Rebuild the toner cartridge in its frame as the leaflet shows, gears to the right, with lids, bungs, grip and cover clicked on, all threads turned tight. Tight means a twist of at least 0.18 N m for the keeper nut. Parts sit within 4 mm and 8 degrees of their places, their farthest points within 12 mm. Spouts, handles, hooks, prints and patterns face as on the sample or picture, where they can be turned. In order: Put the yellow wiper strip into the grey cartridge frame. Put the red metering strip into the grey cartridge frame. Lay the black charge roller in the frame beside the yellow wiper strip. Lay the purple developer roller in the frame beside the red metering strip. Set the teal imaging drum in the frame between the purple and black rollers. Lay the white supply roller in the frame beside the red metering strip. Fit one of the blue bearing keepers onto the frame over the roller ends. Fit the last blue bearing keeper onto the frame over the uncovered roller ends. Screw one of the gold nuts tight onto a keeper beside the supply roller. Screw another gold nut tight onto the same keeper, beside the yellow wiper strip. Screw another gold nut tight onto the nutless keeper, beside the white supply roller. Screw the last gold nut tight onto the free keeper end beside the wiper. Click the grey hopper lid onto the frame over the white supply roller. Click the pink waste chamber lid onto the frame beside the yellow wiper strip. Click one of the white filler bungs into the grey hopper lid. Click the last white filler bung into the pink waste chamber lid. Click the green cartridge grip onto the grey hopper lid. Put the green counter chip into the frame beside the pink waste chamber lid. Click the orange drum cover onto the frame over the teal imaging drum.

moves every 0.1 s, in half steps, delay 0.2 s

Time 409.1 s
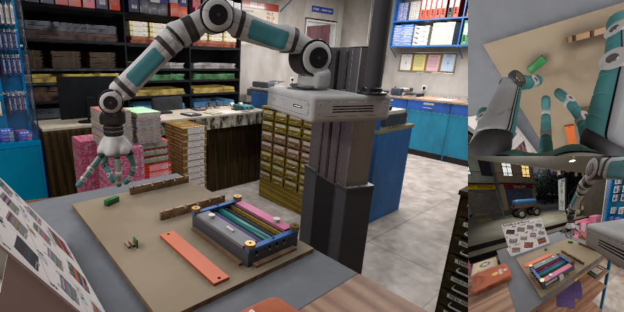C517 R406600510501600500587499451031t500477647i612463629m514519647r486519646l387463629e483474533

R502524501
R502510501
R500502500
R502500501
hold
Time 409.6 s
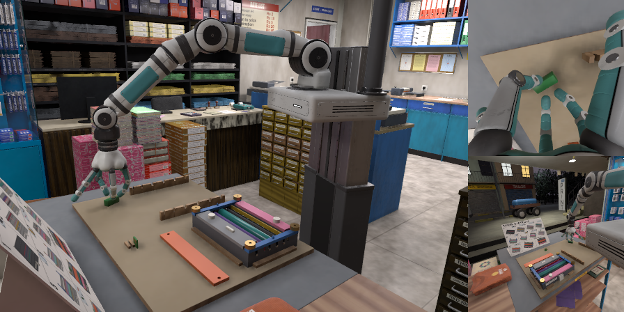C517 R402611512500600500589500454031t500477647i612463629m514519647r486519646l387463629e480486534

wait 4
R504498501
hold
hold
hold
R499506502
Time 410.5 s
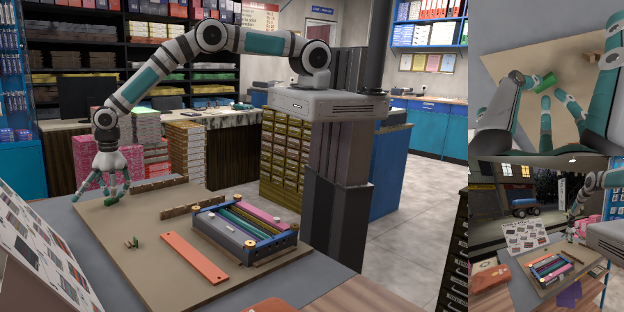C517 R402611512500600500589500454031t500477647i612463629m514519647r486519646l387463629e480486533

R499512502498502499500
R502514501
R500510503500502500500
R502506501
hold
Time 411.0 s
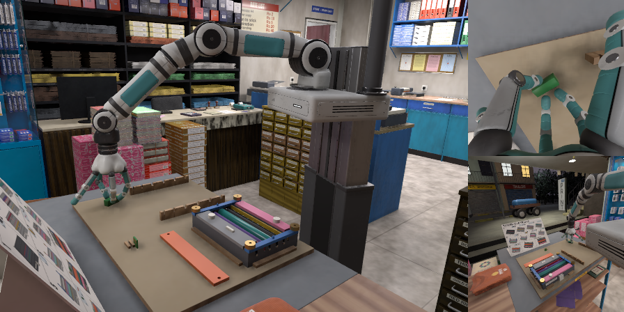C517 R402614512501600500588499453031t500477647i612463629m514519647r486519646l387463629e480488534

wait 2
Rt500503500m498497500r502498500
Rt500505500m497496500r503496500
Rt500505500m497496500
Rt500505500m497496500r503496500
Rt500505500m497496500r503496500
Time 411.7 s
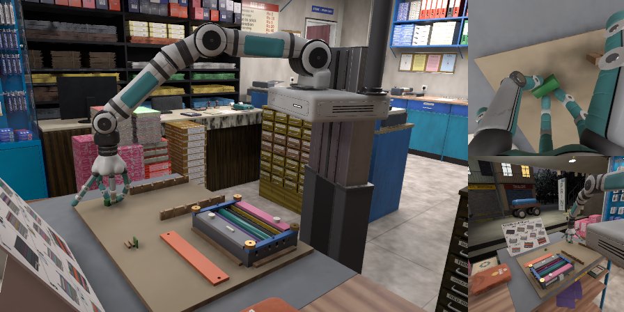C517 R402614512500600500588500453026t500479647i612463629m513517647r487517647l387463629e480489533

Rt500503500m497495500r503496500
Rt500505498m497496498r503496498
Rt500514491i499501502m492489492r507489492l502501502
Rt500523484i496501503m488483486r512483486l505502505
Rt500526482i494502505m487481485r513481485l507502506
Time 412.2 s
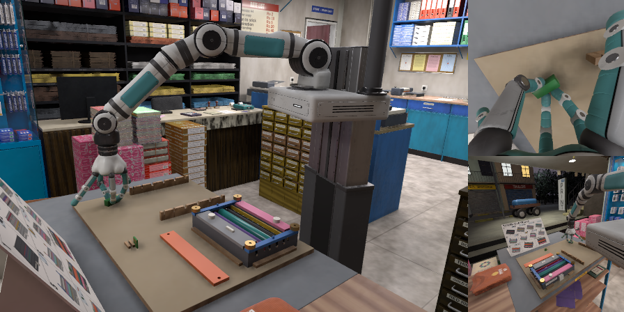C517 R402614512500600500588500453018t500483648i612463629m510514648r490514648l387463629e480489533

R502496504i494502505l506502505
R502492504i494502505l506502505
R502480501500502500500i494502505m489481487r511482487l506502505
R503462500500508500500i494502504l506502505
R512440495500516500500i494502504l504501503
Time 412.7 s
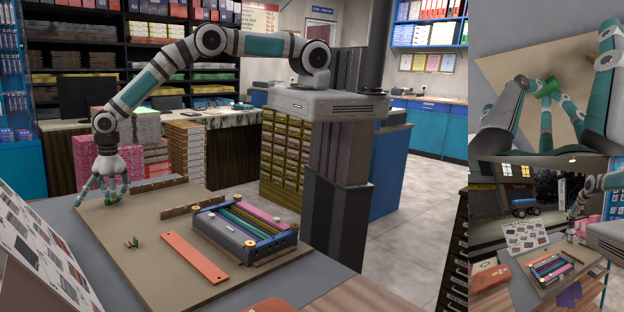C517 R402614512500600500588500453014t500485646i606466635m508513646r492513646l395466636e480489534

R529420485500526500500i494502504m490481486r511481487
R550420469500536500500i493502504
R573440452500544500500i493502504
R589468442500548500500i493502504r510481487
R596486440500552500500
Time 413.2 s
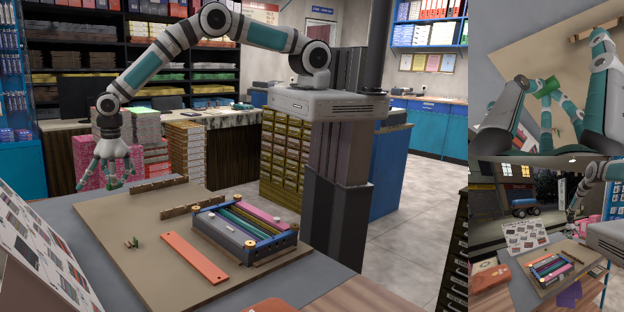C517 R407598508500600500578500437014t500485646i597469641m508513646r492513646l400467640e484472532

R598496439500556497500
R598498439500558497500
R598500439498558499500
R598498439500560500500i499501500m491480487
R598498439500562500500
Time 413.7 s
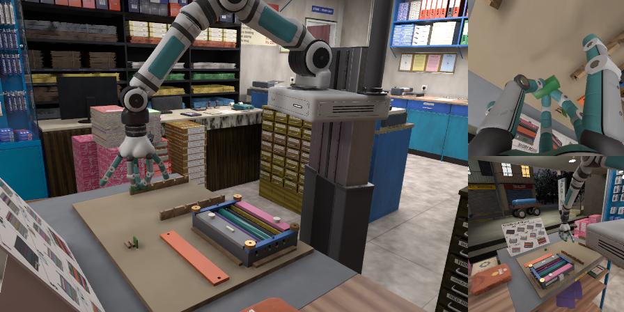C517 R432594492500600500538500408014t500485646i590471645m508513646r492512646l400467640e495457523

R598498439498562499500
R598498439498560499500
R598496439498560499500
R598498439500558500500
R598498439500556500500
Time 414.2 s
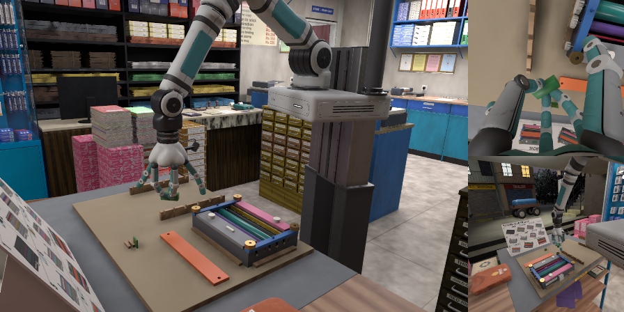C517 R458594475500600500483500401014t500485646i589471645m508512646r492513646l400467640e507450512

R598498439498552499500t500525482m491480486r509480486
R598498439498550499500
R595500442498546499500
R590502445498538499500
R566508460498528499500
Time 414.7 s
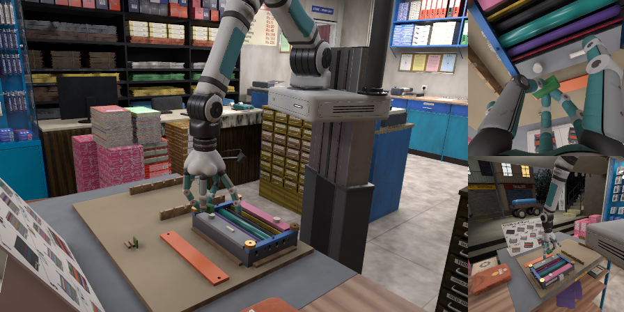C517 R485594458499600500437500422014t500485646i589471645m508512646r492512646l400467640e520446502

R535522480498518499500
R512524495
R503514500500504500500m492479487r508480487
R502504501500502500500
hold
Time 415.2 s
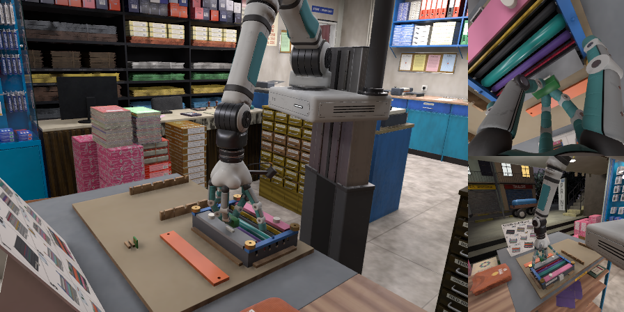C517 R499599448500600500421500438014t500485646i589471645m508512646r492512646l400467640e527449495

hold
hold
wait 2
R500504503497500500500t500528479m490477483r510477484
R500508503t500529478m490476482
R500512503
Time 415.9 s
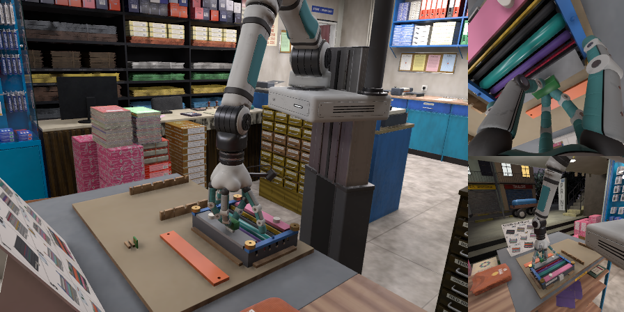C517 R499599448500600500421500439014t500485646i589471645m508512646r491512646l400467640e527450494

R500510503
hold
R502500501
hold
R502498501
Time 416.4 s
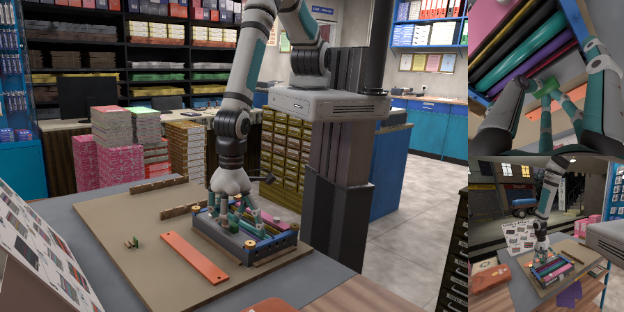C517 R499602448500600499421500439014t500485646i589471645m508512646r491512646l400467640e526451493

hold
R503504503
R502512504m491476483r509477484
R503516505
R505522507
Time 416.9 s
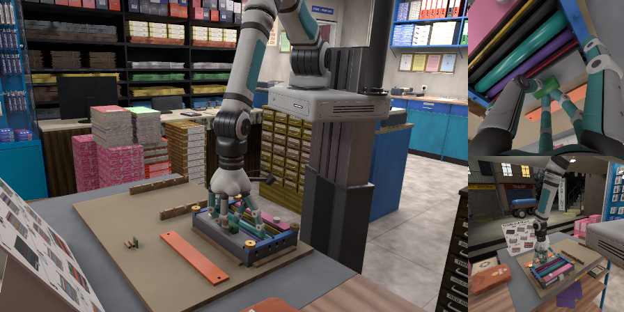C517 R499603448500600499421499439014t500485646i589471645m508512646r491512646l400467640e526452493

R505526507m486479483r515479483
R506530508
R506530508
hold
R503520505
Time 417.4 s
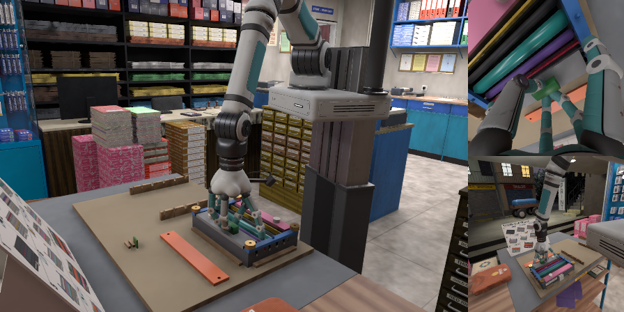C517 R499604449499600498421498439013t500486645i589471645m507513645r492513645l400467640e526453493

R503510503
R502502501
R502496501
R502496501
hold
hold
